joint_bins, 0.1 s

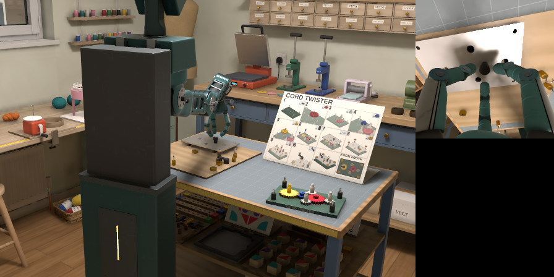R joints -6 69 35 20 -69 148, 729 99 75, 0 -1 -100, -80 -60 0, 35, tips 0 -25 152, 22 13 152, -23 13 153. Torso joints 590. Base. Camera -1104 -643 651, 88 37 -29, 40 -92 2

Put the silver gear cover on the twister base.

128 126 128 128 130 127 60 128 128 128 128 128 128 128 128 128 128 128 128 128
